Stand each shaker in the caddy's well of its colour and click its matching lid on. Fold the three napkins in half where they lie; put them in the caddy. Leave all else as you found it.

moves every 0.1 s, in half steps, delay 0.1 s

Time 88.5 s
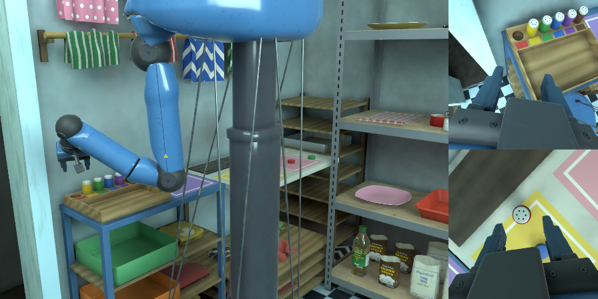C514 R524624740491591541598500520058e524597640 L377600589480571568596500529060e459597552

R493550521
R494546519
R495536515
R496524509
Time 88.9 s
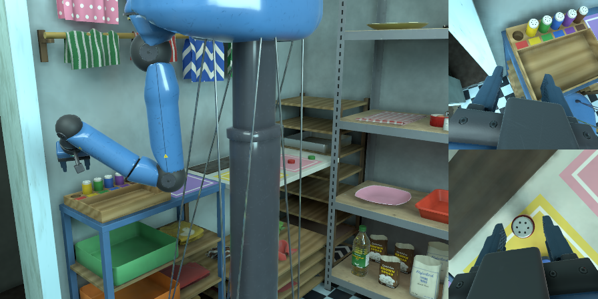C514 R523634744492591541598500520058e524596642 L377600589480571568596500529060e458597552

R498514506
hold
hold
R501500498500500500460
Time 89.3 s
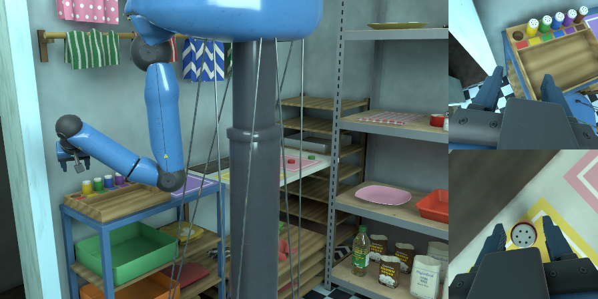C514 R522638746492591542598499520058e524596642 L377600589480571568596500529060e458597552

R501500498500500500460
R500500500500500500460
R500500500500500500460
R500500500500500500463
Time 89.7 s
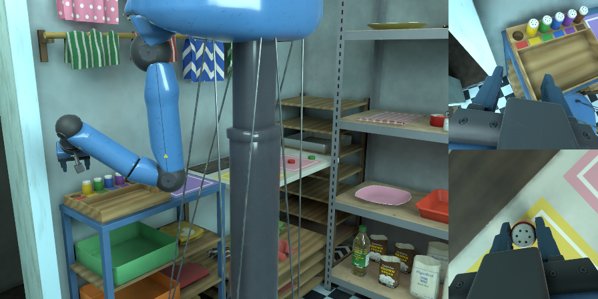C514 R522638746492591542598499520035e524596642 L377600589480571568596500529060e458597552

hold
hold
R500498500
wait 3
R500492500
R500484500
R500472500
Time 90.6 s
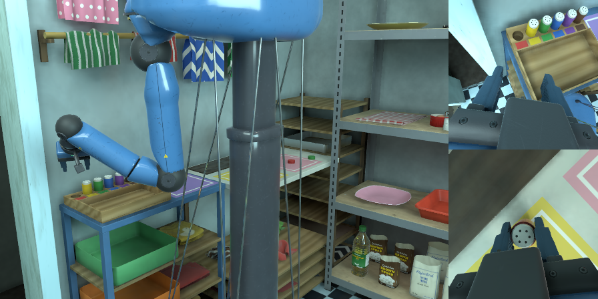C514 R522637746492591541598499520035e524596642 L377600589480571568596500529060e458597552

R500460500
R498444499
R493434495
R476438485500498500500
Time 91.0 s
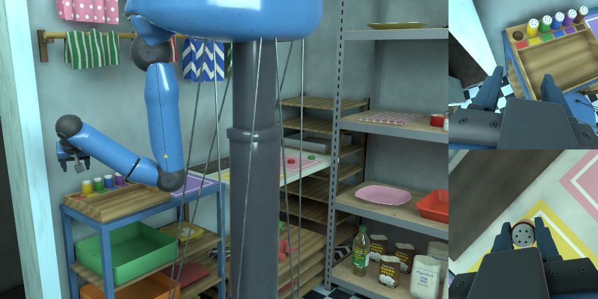C514 R522629746492591542598499520035e524596644 L377600589480571568596500529060e459597552

R458450475500494500500
R451470472500482500500
R448486473500472500500
R438494467499470502500
